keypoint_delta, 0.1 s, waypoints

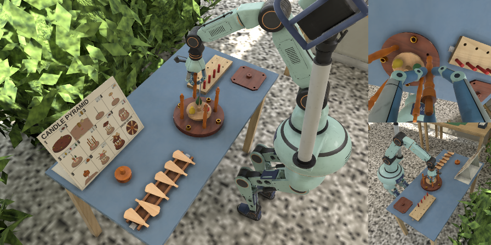R 60 1021 1138, 1 100 0, 71 -1 70, 13, tips 0 -14 145, 11 6 146, -14 8 145. Base. Camera 1186, 1 76 65, 100 -1 0

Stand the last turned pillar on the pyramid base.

R498519495509499508490500490t500519489i476486483m524486483 B500500500
